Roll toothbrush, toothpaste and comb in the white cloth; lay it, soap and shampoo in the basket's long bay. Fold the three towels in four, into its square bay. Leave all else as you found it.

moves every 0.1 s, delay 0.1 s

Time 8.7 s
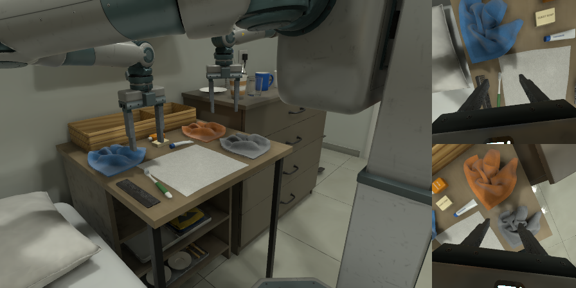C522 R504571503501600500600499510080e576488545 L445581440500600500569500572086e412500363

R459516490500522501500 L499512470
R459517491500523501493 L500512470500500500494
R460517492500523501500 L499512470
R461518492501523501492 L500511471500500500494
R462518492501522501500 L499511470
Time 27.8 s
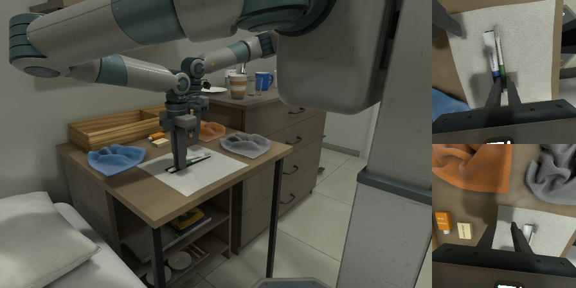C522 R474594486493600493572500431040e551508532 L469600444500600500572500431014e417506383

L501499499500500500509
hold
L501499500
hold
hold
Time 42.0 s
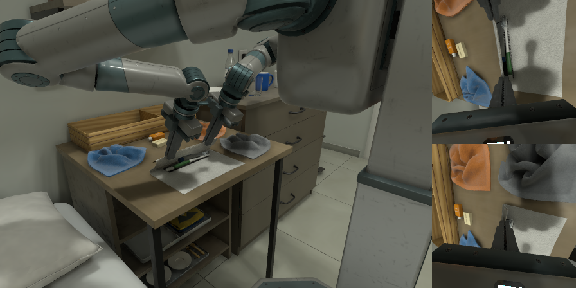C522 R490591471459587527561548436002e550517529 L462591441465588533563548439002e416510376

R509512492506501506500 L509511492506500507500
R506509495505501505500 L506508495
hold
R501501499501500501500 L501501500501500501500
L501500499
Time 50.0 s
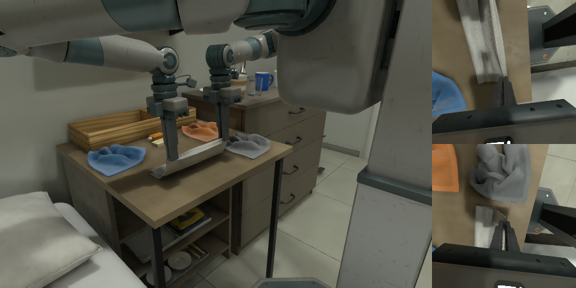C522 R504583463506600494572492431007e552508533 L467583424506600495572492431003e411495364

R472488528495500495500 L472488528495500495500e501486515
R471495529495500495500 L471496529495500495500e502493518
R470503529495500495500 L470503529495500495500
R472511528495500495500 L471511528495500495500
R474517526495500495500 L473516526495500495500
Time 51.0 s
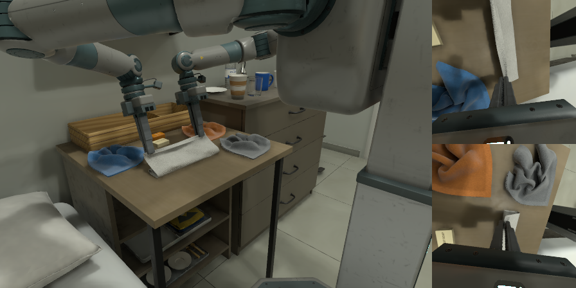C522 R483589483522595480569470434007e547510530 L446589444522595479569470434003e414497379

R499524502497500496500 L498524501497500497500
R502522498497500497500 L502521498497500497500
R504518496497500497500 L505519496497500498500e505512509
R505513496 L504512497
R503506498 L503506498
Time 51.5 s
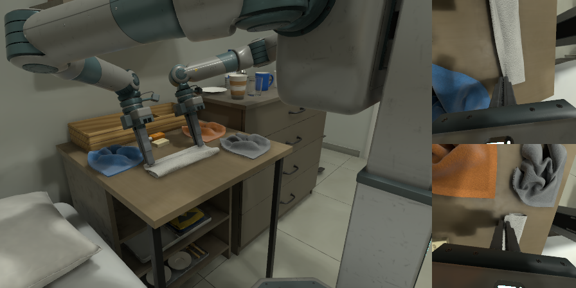C522 R483599484527593474567463436007e544516526 L445599445527593475567463436003e416504383

L502501499500500500500
L501500499
hold
hold
R501499500500500500510 L501499499500500500511
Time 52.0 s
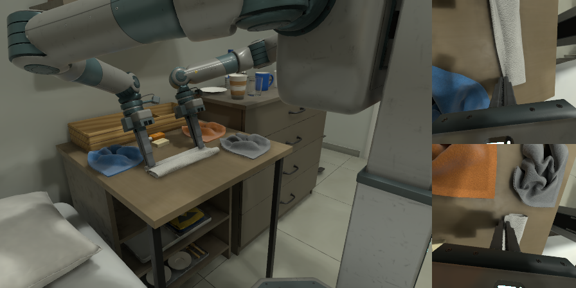C522 R483600484527593474567462436007e544517525 L446600444527593474567463436003e417504384

hold
hold
L501499500
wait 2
R497499503501500501500 L497499504
R494499507 L493499507501500501500
R491499509502500501500 L491499510
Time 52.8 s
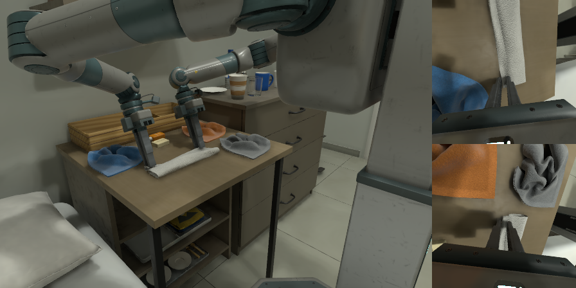C522 R482600484527593474567463436017e544517525 L445600445527593474567463436014e417505384

R491500509501500501500 L491499509501500502500
R492500507502500502500 L493499508501500502500
R494498507502500502507 L495498505502500502508
R497491507503498504500 L498492504504500504500
R500483507504496506513 L501484502506500505508
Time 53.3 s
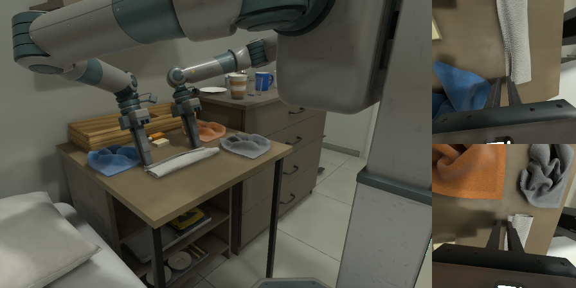C522 R479600488525594477568466435017e542516525 L441600448525594476568465435022e417504385

R504475508504495508500 L504477503507500507500
R506471510504494508518 L506475503507500507507
R507473513504490507500 L509480504506500507500e496483494
R507478516503486506504 L511487504505500506507
R508483519503483505500 L514492505505500505500
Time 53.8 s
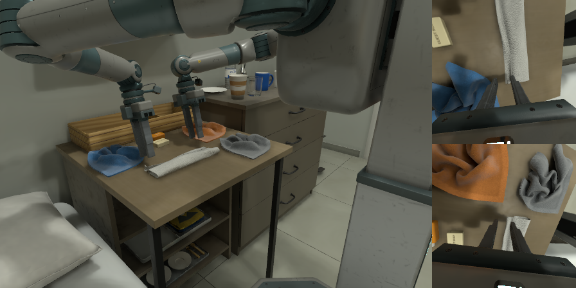C522 R480590492517597484577477441039e548509531 L443592450516598485571478433043e415497381

R508484523502482505504 L517495505504500505506
R509485526502481506500 L522495506505500504500
R509486529502481506504 L527496506505500505507
R509487530502481506500 L531496506505500504500
R508488530502481505505 L534497506504500505507
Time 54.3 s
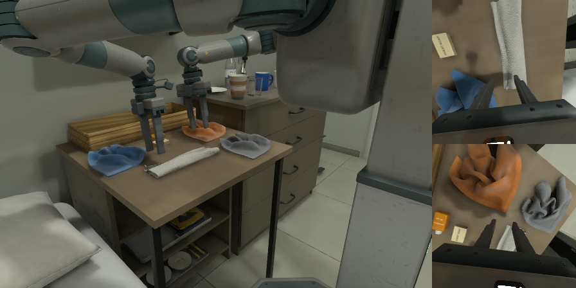C522 R483585501513599491590485460047e554504535 L450590452510599491572487432056e415496382

R507489530502481505500 L537498506504500504500
R505490529503481506504 L541498506504500504506
R504492527503481506500 L544498507505500504500e510503526
R502493524503481506504 L544498507504500504500e510502527
R500495519502481505500 L532498505503500503500
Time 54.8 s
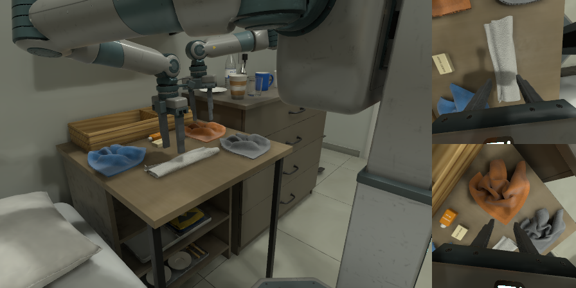C522 R485581513506600497599493486056e562500539 L465590455503600497572496431069e417497390

R498496516502482505503 L518499502
R496497512503482505500
R494498509505482504503
R493499507506482503500
R493499506506482503503
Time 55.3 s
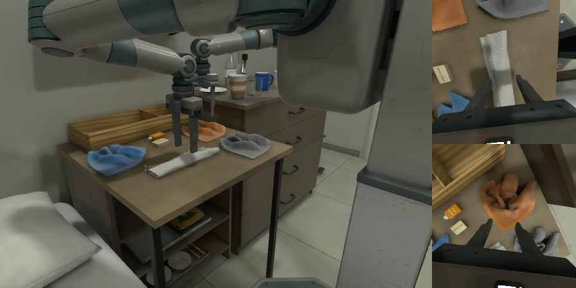C522 R484579520499600501599500513066e566499541 L473590456500600500572500431069e420497395

R493499505506482503500
R494499505506482503503
R494499506506482502500
R494499506505482502500
R494499505505482503500
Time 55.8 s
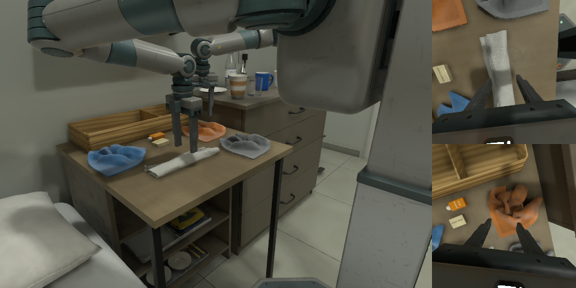C522 R481580523494599509592502538072e565498541 L473590456500600500572500431069e420497395

R495499504505482503506
R495499504506482503500
R495498504506482503500e501495501
R495499505506482503500
R496499504505483503500
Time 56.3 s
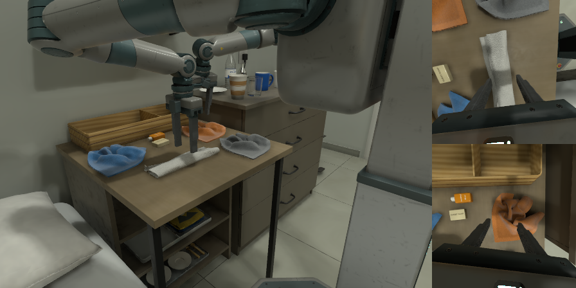C522 R478580525487598515578501563078e567496541 L473590456500600500572500431069e420497395

R498499502504488502500
R499499500502494501503
hold
hold
hold
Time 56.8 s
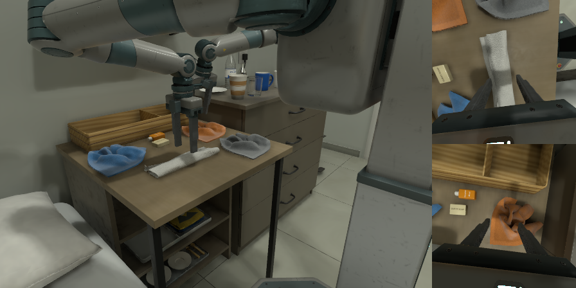C522 R477580526482597517569500573081e568495542 L473590456500600500572500431069e420497395

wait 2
L501509500
L501518501500500500497
L502524501
L502524501
L501520500501500501497
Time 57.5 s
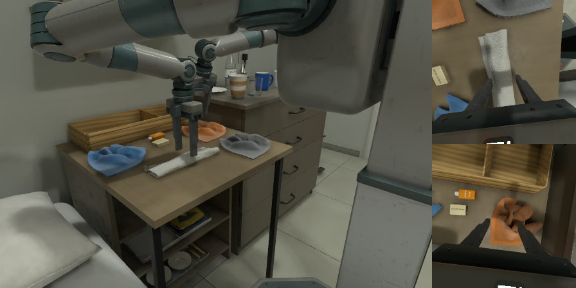C522 R477580526482597517569500572081e568495542 L473595457500600500572499431066e421502396

L501516500
L501511499
L501508500500500500500
hold
hold
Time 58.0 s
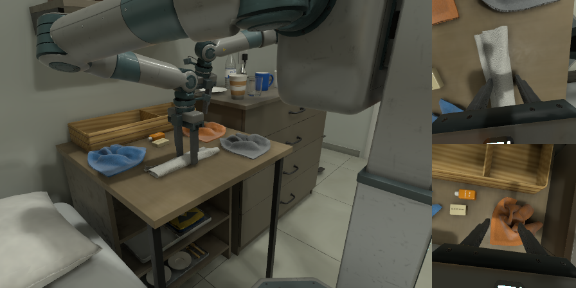C522 R477579526482597517569500572081e568495542 L474601457500600500572500431064e421505397

hold
L501499499500500500497
hold
L501499499500500500497
hold
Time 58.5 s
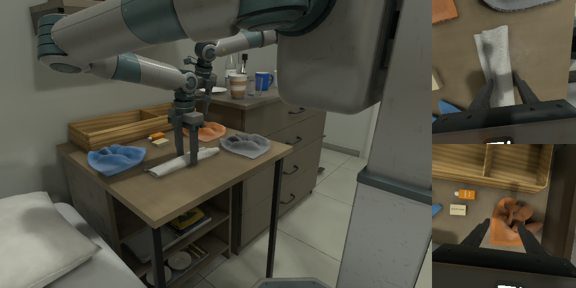C522 R477580526482597517569500572081e568495542 L474602457500600500572500431061e421505397

L500499499500500500497
hold
L500499499500500500497
hold
L501500499500500500497
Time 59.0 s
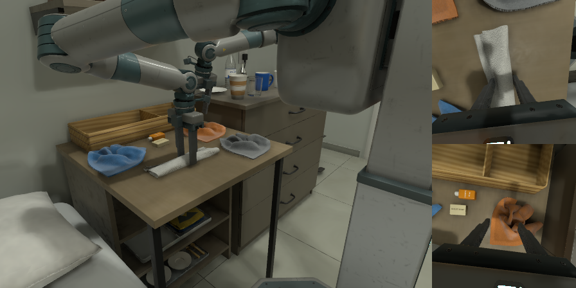C522 R477580526482597517569500572081e568495542 L474601457500600500572500431052e421505397

hold
L501500499500500500497
hold
L500499499501500500497
hold
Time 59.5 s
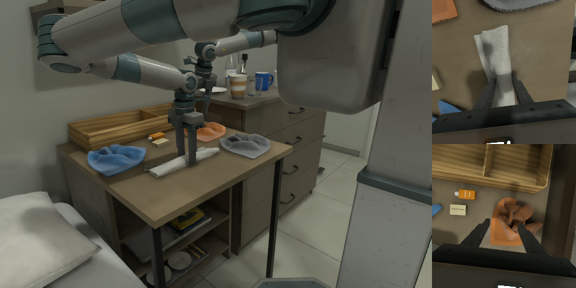C522 R477579526482597517569500572081e568495542 L474602457500600500572500431046e422505397

L500500499500500500497
hold
hold
hold
L500493499501500500500
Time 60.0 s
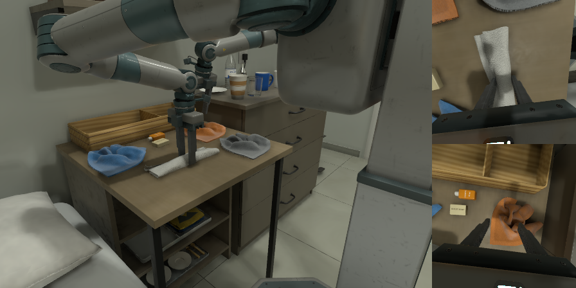C522 R477579526482597517569500572081e568495542 L474601457500600500572500431042e421505396

L500486499501500501500
L499480499501500501497
L499476500501500502500e497482501
L499474500501500501497
L498473501502500502500
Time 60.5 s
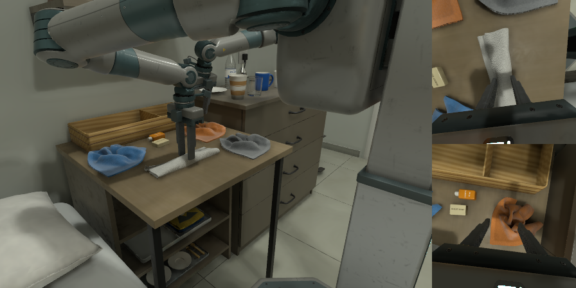C522 R477580526482597517569500572081e568495542 L473595457498600501572502431036e420500396

L495472502502500502497
L495479502502500502500
L496488501501500501497
L500496500
L501499500500500500497
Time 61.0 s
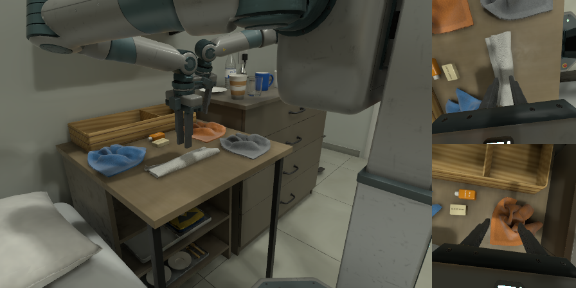C522 R477579526482597517569500572081e568495542 L472587458496600504572505431030e419495395

L501499499
L500499499500500500497
hold
L500499499500500500497
hold
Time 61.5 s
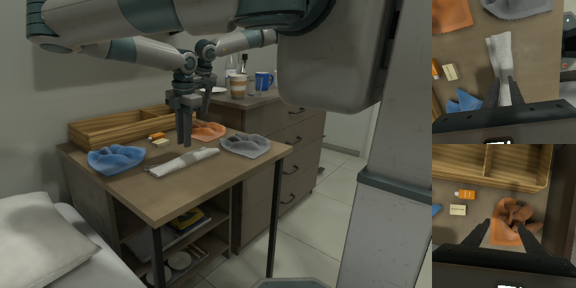C522 R477580526482597517569500572081e568495542 L472587458496600504572505431024e419495395

L501500499500500500497
hold
L501500499500500500497
hold
L500499499500500500497
